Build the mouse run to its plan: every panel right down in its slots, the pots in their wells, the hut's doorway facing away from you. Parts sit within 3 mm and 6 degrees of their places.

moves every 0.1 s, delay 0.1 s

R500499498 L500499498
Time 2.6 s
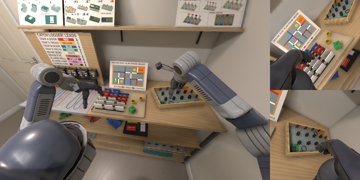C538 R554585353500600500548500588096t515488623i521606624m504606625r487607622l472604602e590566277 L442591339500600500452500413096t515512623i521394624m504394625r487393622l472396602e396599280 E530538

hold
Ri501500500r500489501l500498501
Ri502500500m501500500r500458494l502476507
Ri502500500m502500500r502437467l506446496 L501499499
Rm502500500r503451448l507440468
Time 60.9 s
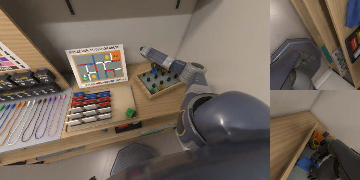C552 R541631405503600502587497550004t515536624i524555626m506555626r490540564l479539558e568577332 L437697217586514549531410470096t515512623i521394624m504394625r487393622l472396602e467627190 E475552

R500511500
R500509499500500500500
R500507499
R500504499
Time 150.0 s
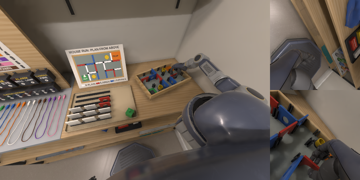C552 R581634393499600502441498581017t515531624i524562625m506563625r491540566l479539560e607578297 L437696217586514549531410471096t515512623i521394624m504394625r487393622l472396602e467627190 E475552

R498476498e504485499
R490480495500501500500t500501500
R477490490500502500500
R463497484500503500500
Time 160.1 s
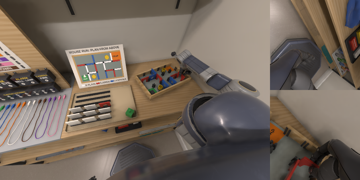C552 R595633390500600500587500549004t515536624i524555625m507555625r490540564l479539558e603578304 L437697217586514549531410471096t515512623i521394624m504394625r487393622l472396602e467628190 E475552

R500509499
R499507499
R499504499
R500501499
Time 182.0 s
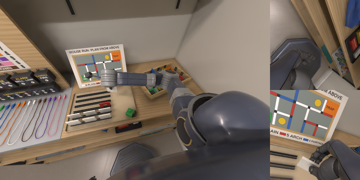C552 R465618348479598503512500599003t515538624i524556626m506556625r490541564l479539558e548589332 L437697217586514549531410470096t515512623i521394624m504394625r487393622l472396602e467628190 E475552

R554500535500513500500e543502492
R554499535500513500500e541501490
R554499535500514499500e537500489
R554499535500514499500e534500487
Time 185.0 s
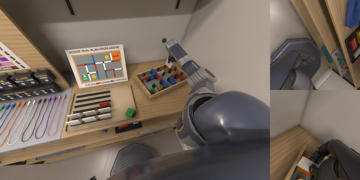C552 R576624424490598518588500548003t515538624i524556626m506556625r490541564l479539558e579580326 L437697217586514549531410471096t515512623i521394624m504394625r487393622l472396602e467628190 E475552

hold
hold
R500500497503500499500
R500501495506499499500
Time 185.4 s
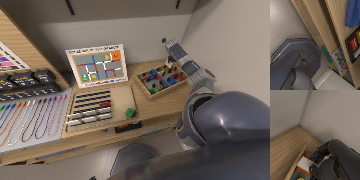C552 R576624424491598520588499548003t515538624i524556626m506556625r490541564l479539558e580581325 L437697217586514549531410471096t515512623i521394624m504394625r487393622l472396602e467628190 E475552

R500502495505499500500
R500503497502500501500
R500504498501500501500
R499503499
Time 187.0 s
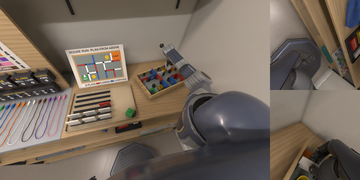C552 R576634424494598517587497549003t515538624i524556626m506556625r490541564l479539558e577585325 L437697217586514549531410471096t515512623i521394624m504394625r487393622l472396602e467628190 E475552

R499507499500500500500
R500504499
R500501499
hold
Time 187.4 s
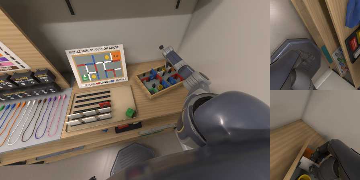C552 R576636424494598517587497549003t515538624i524556626m506556625r490541564l479539558e576585325 L437697217586514549531410470096t515512623i521394624m504394625r487393622l472396602e467628190 E475552

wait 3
R500500499
hold
hold
Rt500502500
Rt500501500i500499500m500499500
Rt500499500i500501500m500501500
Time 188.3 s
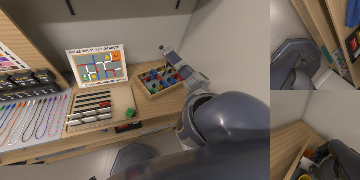C552 R576636424494598517587497549004t515537625i524556626m506556625r490541564l479539558e576585325 L437697217586514549531410470096t515512623i521394624m504394625r487393622l472396602e467628190 E475552

Rt500498500i500503500m500503500
Rt500497500i500504500m500504500
Rt500496500i500505500m500505500
Rt500496500r500500501l500500501
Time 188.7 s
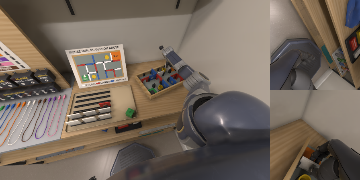C552 R576637424494598517587497549011t515534625i524560626m506560625r490541564l479539558e576586325 L437697217586514549531410470096t515512623i521394624m504394625r487393622l472396602e467628190 E475552

hold
Rr500500502l500500501
Rl501500501
R500497499i499500500
R500491499e503493501
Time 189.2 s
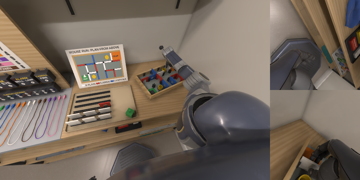C552 R576636424494598517587497549015t515532625i524562626m506562625r490540566l479539559e576585325 L437697217586514549531410471096t515512623i521394624m504394625r487393622l472396602e467628190 E475552

R500483498
R499477498
R497476497500498500500
R493484493500493499500
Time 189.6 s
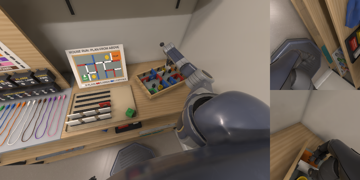C552 R575628424494598517587497550015t515532625i523562626m506562625r490541566l479539559e578582325 L437697217586514549531410470096t515512623i521394624m504394625r487393622l472396602e467628190 E475552

R486494489500486498500
R478499483500479498500
R473499478500474497500e522510479
R470499476500471497500e522508478
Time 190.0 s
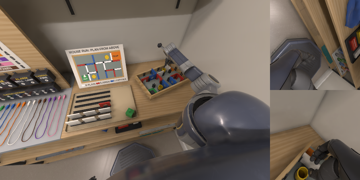C552 R567627417493599515568494573015t515532625i523562626m506562625r490541566l479539559e586585318 L437697217586514549531410471096t515512623i521394624m504394625r487393622l472396602e467628190 E475552

R469499476499470497500e518507480
R469499477499470497500e515506482
R469500477499470497500e513505483
R469500476500470497500e512503485
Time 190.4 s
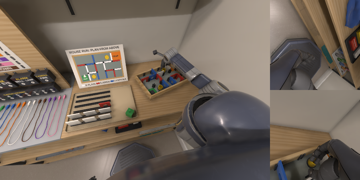C552 R553627407492599511529492595015t515532625i523562626m506562625r490541566l479539559e593588311 L437697217586514549531410471096t515512623i521394624m504394625r487393622l472396602e467628190 E475552

R469499476500470497500
R469499476499470498500
R469499476499470498500
R469499477500470497500e505496496
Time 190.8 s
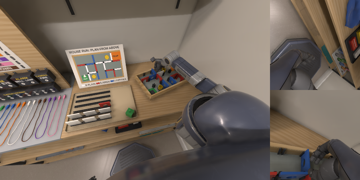C552 R540627396492599507483492598015t515532625i523562626m506562625r490541566l479539559e597589306 L437697217586514549531410470096t515512623i521394624m504394625r487393622l472396602e467628190 E475552

R469499477500470497500
R469499476500470497500
R469499476500470497500
R469499476499470497500
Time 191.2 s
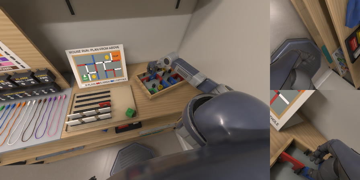C552 R526627386495600504441494581015t515532625i523562626m506562625r490541566l479539559e597587307 L437697217586514549531410470096t515512623i521394624m504394625r487393622l472396602e467628190 E475552

R469499477499470497500e494495511
R470499477500471497500
R471499477500471498500
R471499477501472499500
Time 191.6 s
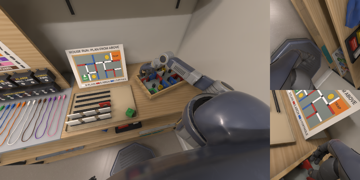C552 R513627376498600502412497547015t515532625i523562626m506562625r490541566l479539559e594586312 L437696217586514549531410470096t515512623i521394624m504394625r487393622l472396602e467628190 E475552

R471499477502472500500
R471500477502471501500e486501513
R471500477502471501500
R471499476503470502500
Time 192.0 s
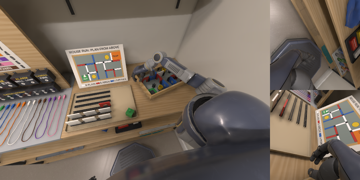C552 R501627366496600504400496505015t515532625i523562626m506562625r490541566l479539559e587587317 L437696217586514549531410471096t515512623i521394624m504394625r487393622l472396602e467628190 E475552

R470499475503470502500
R470499476503471502500
R469499476502470502500e474497518
R470500476502470502500e472495518
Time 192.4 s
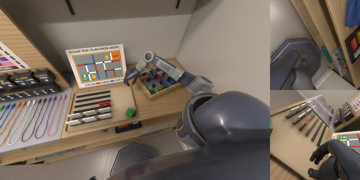C552 R487627355491599505409494460015t515532625i523562626m506562625r490541566l479539559e577588324 L437696217586514549531410470096t515512623i521394624m504394625r487393622l472396602e467628190 E475552

R470500476503470502500e469496517
R470499477503471502500e466497516
R470499476502471502500e463495516
R470500476502470502500
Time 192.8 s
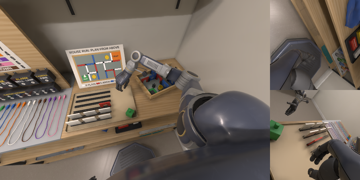C552 R474627345486599504436493424015t515532625i523562626m506562625r490541566l479539559e562586331 L437697217586514549531410470096t515512623i521394624m504394625r487393622l472396602e467628190 E475552

R470500477503470502500
R470499477503471502500
R471499476503471502500e454491507
R471500476503470502500e452489504
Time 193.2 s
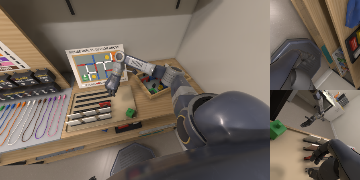C552 R461627335482598500476496403015t515532625i523562626m506562625r490541566l479539559e543583335 L437697217586514549531410470096t515512623i521394624m504394625r487393622l472396602e467628190 E475552

R471501477503471502500e450488501
R473505479502474502500
R478509483502478501500
R486511488502485501500
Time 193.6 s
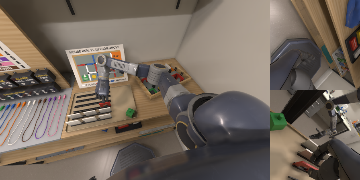C552 R448630325480598495519499402015t515532625i523562626m506562625r490541566l479539559e524580333 L437697217586514549531410470096t515512623i521394624m504394625r487393622l472396602e467628190 E475552

R493510493501492501500
R499507497
R501502499
hold
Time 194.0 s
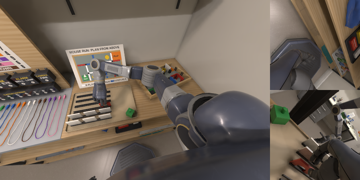C552 R447632324480598495523500403015t515532625i523562626m506562625r490541566l479539559e520581332 L437697217586514549531410470096t515512623i521394624m504394625r487393622l472396602e467628190 E475552

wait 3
R501499500
R502499500
hold
hold
